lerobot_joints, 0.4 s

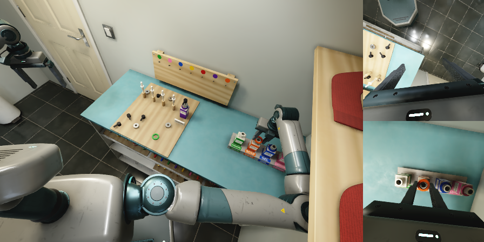R joints 98 107 -90 97 -94 91 22, 334 -769 136, 12 -7 -99, -54 -84 -1, 41. L joints 117 41 -102 86 -70 98 -136, 640 288 307, 0 0 -100, 0 100 0, 128. Torso joints 705. Base. Camera -26 -279 894, 56 -9 -82, -11 -99 4
{"right_j1.pos": 98.2, "right_j2.pos": 106.7, "right_j3.pos": -89.9, "right_j4.pos": 96.5, "right_j5.pos": -94.1, "right_j6.pos": 90.7, "right_j7.pos": 22.4, "right_grip.pos": 32, "left_j1.pos": 117.4, "left_j2.pos": 41.4, "left_j3.pos": -102.1, "left_j4.pos": 86.4, "left_j5.pos": -70.1, "left_j6.pos": 97.6, "left_j7.pos": -135.9, "left_grip.pos": 100, "t1.pos": 704.8, "forward.pos": 0.0, "left.pos": 0.0, "turn_left.pos": 0.0}

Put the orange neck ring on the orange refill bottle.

{"right_j1.pos": 96.0, "right_j2.pos": 102.3, "right_j3.pos": -90.1, "right_j4.pos": 90.3, "right_j5.pos": -91.3, "right_j6.pos": 95.7, "right_j7.pos": 20.7, "right_grip.pos": 24, "left_j1.pos": 117.4, "left_j2.pos": 41.5, "left_j3.pos": -102.1, "left_j4.pos": 86.6, "left_j5.pos": -70.1, "left_j6.pos": 97.6, "left_j7.pos": -135.8, "left_grip.pos": 100, "t1.pos": 704.8, "forward.pos": 0.0, "left.pos": -0.1, "turn_left.pos": 0.0}
